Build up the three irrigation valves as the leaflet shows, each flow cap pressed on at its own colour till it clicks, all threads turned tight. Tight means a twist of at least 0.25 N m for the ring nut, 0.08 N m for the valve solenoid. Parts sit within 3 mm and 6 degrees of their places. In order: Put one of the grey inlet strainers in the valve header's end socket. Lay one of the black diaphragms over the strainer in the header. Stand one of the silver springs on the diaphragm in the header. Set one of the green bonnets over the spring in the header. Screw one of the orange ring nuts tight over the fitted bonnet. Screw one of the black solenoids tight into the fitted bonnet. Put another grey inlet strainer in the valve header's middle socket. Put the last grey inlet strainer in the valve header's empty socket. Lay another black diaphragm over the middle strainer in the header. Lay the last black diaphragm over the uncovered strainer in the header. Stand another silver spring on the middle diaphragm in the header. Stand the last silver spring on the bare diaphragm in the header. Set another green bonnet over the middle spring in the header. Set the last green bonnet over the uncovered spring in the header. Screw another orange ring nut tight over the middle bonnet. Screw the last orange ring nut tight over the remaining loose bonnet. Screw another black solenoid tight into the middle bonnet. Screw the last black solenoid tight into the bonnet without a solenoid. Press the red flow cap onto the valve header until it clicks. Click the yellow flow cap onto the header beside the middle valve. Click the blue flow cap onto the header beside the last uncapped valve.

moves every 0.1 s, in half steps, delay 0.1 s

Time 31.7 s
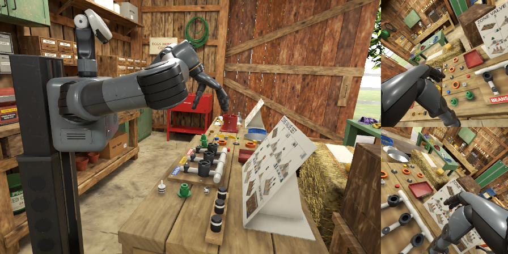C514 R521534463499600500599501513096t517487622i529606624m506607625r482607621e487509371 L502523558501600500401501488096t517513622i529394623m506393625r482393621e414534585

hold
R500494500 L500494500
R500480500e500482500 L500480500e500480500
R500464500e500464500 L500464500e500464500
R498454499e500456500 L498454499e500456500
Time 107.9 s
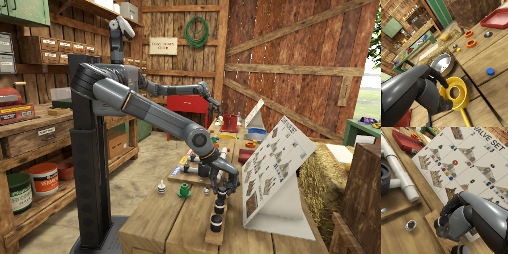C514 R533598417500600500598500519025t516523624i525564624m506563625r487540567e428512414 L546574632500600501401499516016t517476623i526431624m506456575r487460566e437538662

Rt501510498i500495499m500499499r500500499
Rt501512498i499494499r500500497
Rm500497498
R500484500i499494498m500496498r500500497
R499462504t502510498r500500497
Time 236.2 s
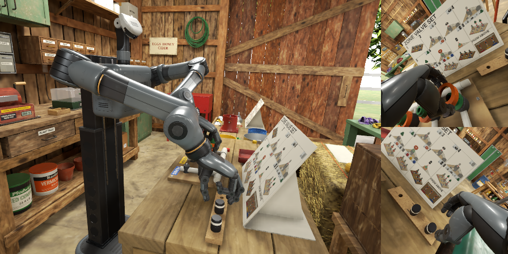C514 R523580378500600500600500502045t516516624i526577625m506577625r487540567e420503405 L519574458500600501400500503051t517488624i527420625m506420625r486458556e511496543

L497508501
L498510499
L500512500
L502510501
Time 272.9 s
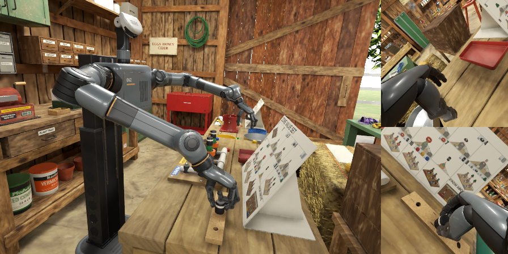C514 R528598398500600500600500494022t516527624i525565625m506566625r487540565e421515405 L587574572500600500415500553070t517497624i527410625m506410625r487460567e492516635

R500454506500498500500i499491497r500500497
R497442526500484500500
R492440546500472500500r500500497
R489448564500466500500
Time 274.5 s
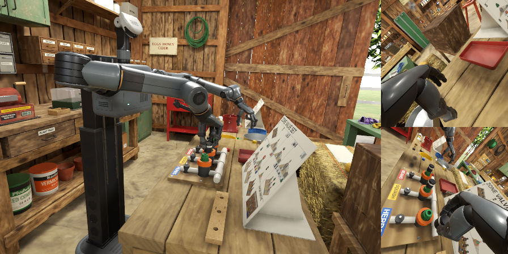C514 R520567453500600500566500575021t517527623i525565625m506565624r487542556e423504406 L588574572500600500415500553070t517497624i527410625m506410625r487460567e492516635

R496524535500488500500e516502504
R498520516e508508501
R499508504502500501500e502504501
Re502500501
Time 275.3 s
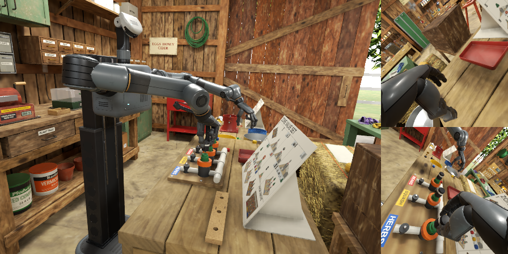C514 R519571459500600500560500580021t517527623i525565625m506565624r487542556e426505406 L588574572500600500415500553070t517497624i527410625m506410625r487460567e492516635

R498506499500500494500
R498508499499500496500
R500508500501500498500
R500508500
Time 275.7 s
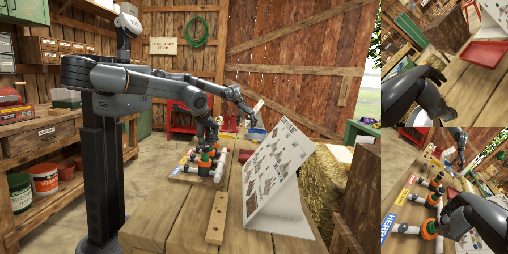C514 R519572459503600501560498580021t517527623i525565625m506565624r487542556e425506406 L587574572500600500415500553070t517497624i527410625m506410625r487460567e492516635

R500508500
R499510502
R499508502
R500498500
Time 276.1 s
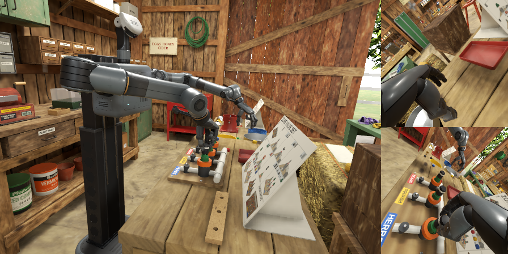C514 R519574459503600501560498580021t517526623i525564625m506564624r487542556e425507406 L587574572501600500415500553070t517497624i527410625m506410625r487460567e492516635

hold
R500500500
hold
hold
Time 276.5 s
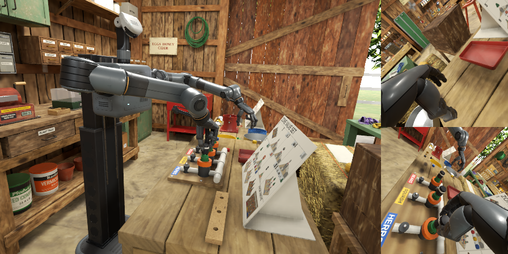C514 R519573459503600501560498580021t517526623i525564625m506564624r487542556e424507406 L587574572500600500415500553070t517497624i527410625m506410625r487460567e492516635

hold
R500500500500530500500
R500500500502562501500
R500500500502572501500e476504496
R500500500502576501500e476542491
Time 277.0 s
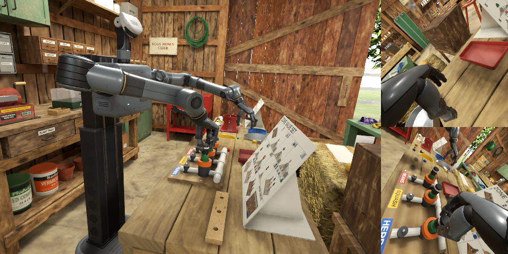C514 R519574459502600501580498559021t517527623i525564625m506564624r487542556e421506405 L587574572500600500415500553070t517497624i527410625m506410625r487460567e492516635

R502500501503580499500
R503498499503568497500e496560501 Le499498502
R500498500501536496500
hold
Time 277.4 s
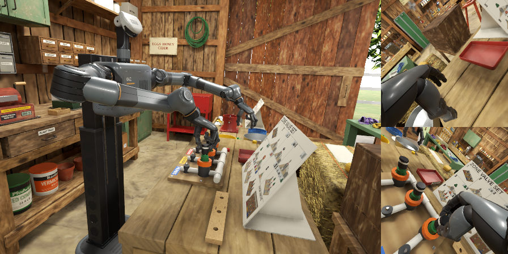C514 R519574459503600501599497511021t517527623i525564625m506564624r487542556e419517404 L587575572500600500415500553070t517497624i527410625m506410625r487460567e493515635

hold
hold
R513496500499498504500t501508499i500496499m500497499
R523494502497498508500t500501500i500499500m500499500
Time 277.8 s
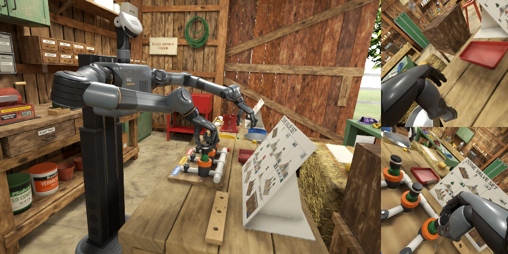C514 R519574459503600501599497511021t517526623i525564625m506564624r487542556e420517405 L587574572500600500415500553070t517497624i527410625m506410625r487460567e493515635

R525494513t500501499i500502500m500502500
R525496524t500503499i500504501m500504501
R527498525500500500500t501506499i500504500m500504500
R533498514t501508499i500504500m500504500
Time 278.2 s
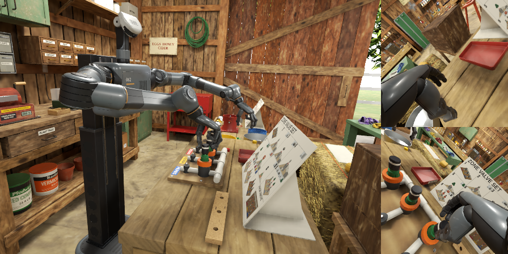C514 R523573463499600500599501512035t517514624i525565625m506565624r487542556e426519406 L587574572501600501415500553070t517497624i527410625m506410625r487460567e493515635

R537498498t499506499i501509500m500508500r500499503 L501502503
R532498482i501507500r500499505 L501500498
R518502468t496501499r500500507
R504502461r500499506 L499498496
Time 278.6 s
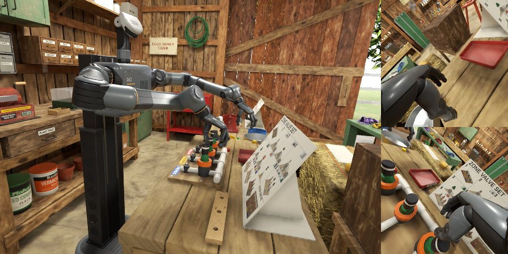C514 R530573463500600500599500512035t520522624i526573625m506573624r487541560e431519408 L588575573500600500415500553070t517497624i527410625m506410625r487460567e492515636

R488504462t494497500r500499505 L499498496
R475506470t495493500
R465506485t497490501r500500502
R463504502t499489501
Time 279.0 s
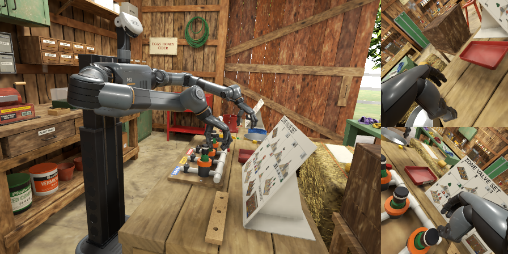C514 R528573456500600500599500511032t514525622i526573625m506574625r487540566e425517406 L588574572500600501415500553070t517497624i527410625m506410625r487460567e493515635

R470502519t501491501
R479500529t503494501 L499500504
R494500534t504497501
R509502533t505500501 L501500504
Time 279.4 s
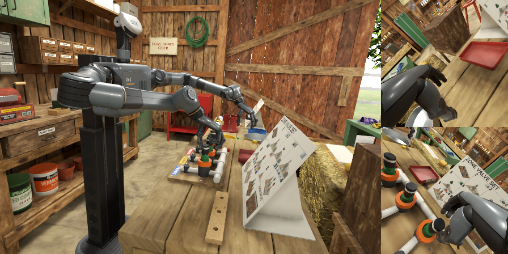C514 R522573459500600500599500511044t514513623i526573625m506574625r487540567e423518406 L587574572501600500415500553070t517497624i527410625m506410625r487460567e493515635

R521502525t504503500
R529500515t503506500e533504510
R531500496t501508500e523496506 L501502498
R530500481t500510500
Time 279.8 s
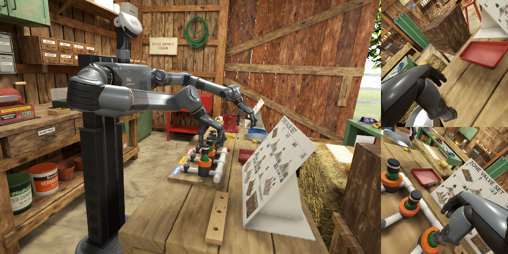C514 R527573464499600500599501512046t519511624i526573625m506574625r487540567e430519407 L587574573501600500415500553070t517497624i527410625m506410625r487460567e492515635

R520500469t497509499
R508502460t495507499
R491502461t493502499 L500498494
R476504468t493497500
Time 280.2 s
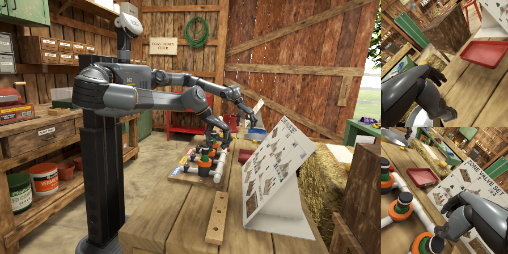C514 R531573459500600500599500511031t520526623i526573625m506574625r487540567e429518407 L588575573500600500415500553070t517497624i527410625m506410625r487460567e492516635

R466506481t494492501
R462506499t497489502
R466502517t500488502 L497498501
R478502530t503490501 L499500504
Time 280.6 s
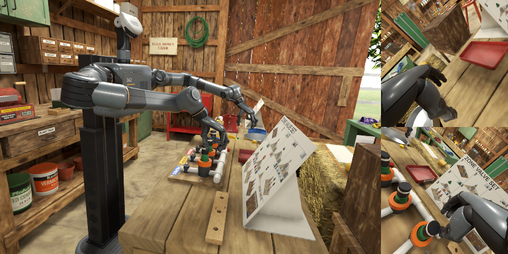C514 R524573456500600500599500511035t512522623i526573625m506574625r487540567e423517405 L588574571500600501415500553070t517497624i527410625m506410625r487460567e493516635

R494502534t505494500 L499500504
R509502535t506499500 L501500504
R520500526t505503500
R529500513t504506500
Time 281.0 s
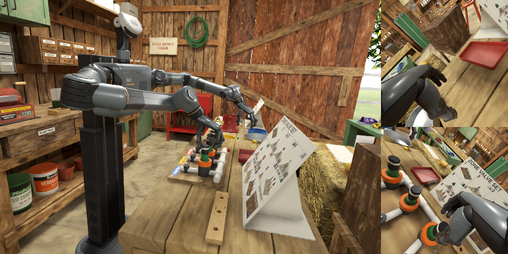C514 R524574463500600500599500512047t516511624i526573625m506574625r487540567e427519407 L587574572501600500415500553070t517497624i527410625m506410625r487460567e492515635

R531500496t502508500
R530502483t500510500 L501502498
R519502471t497509500
R506500460t495506499
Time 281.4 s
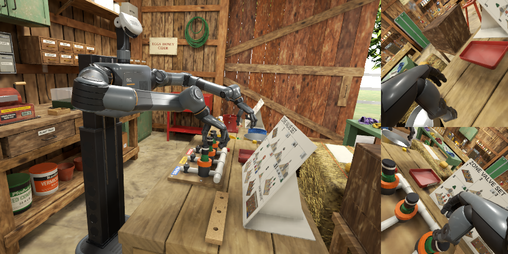C514 R530573463500600500599500512039t523518624i526573625m506574625r487540567e431520408 L587575573500600500415500553070t517497624i527410625m506410625r487460567e492516635

R491484454t493501499 L499498496
R477472458 L498496495
R463486474t496494501e462472488
R456508493t499496501
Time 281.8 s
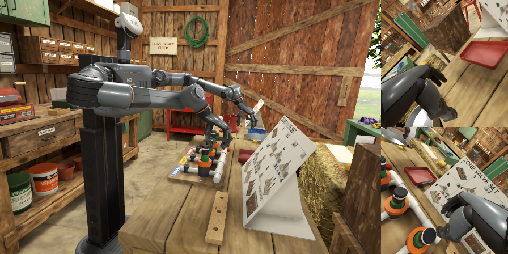C514 R528570454500600500599500511034t516523623i526573625m506574625r487540567e424515405 L588574572500600501415500553070t517497624i527410625m506410625r487460567e493516635

R463520521t501498501 L501502504
R474520537 L501502503
R486512527
hold
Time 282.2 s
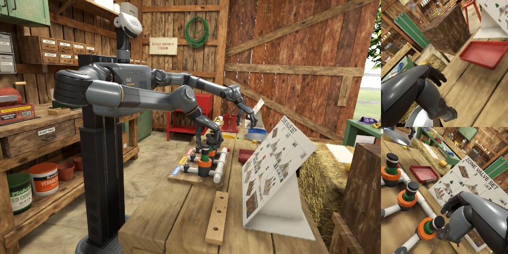C514 R520573459500600500599500511037t516520624i526573625m506574625r487540567e421517405 L588574572500600500415500553070t517497624i527410625m506410625r487460567e493516635

hold
hold
Re504488499
Re505466498
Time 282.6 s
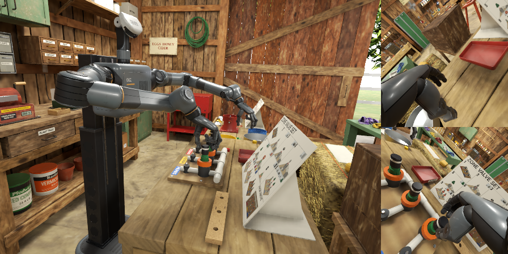C514 R520574459500600500599500512037t517520624i526573625m506574625r487540567e421516405 L587574572501600500415500553070t517497624i527410625m506410625r487460567e492516635

hold
Re506448502
R497502501e512436507
Re512446509
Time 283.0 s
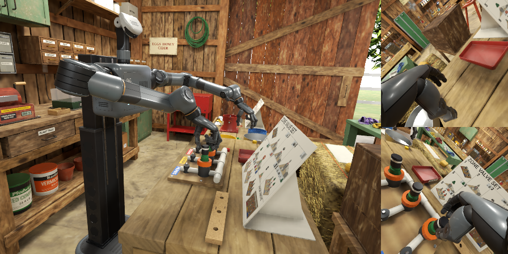C514 R520573459500600500599500512037t517520624i526573625m506574625r487540567e423505406 L587574572500600501415500553070t517497624i527410625m506410625r487460567e492516635

Re508456507
R500500500e509456510
Re512452513
Re510456512
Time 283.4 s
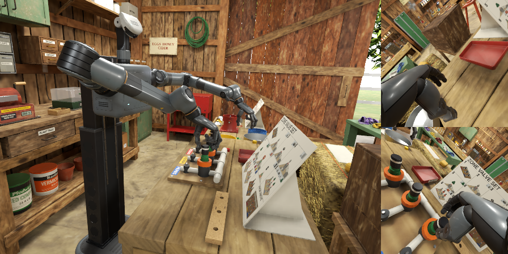C514 R520573459500600500599500511037t517520624i526573625m506574625r487540567e425495408 L587574572500600500415500553070t517497624i527410625m506410625r487460567e492516635

R500500500t500507500i499494500m500494500e507470509
R500502500t500512500i499489500m500489500e506484506
R500502500i499489500m500488500e502498501
R500502500t501503498i500501499m500502499e502500501
